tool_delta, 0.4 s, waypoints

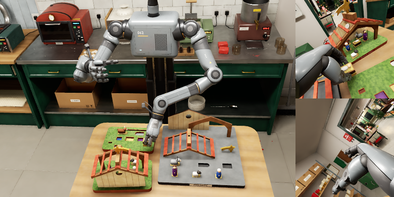R -210 649 1096, 94 -17 -28, -31 -13 -94, 96, tips 17 -13 122, 29 106 123, 6 107 125, -18 107 121. L -84 1145 1127, -28 96 3, 14 1 99, 25, tips 17 -22 124, 25 -64 124, 6 -64 125, -13 -42 57. Base. Camera 1251, -4 60 80, 100 7 0

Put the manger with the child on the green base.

R500500500 L568553544499502497486t501486497i499507498m500509497r500501501 B500500500
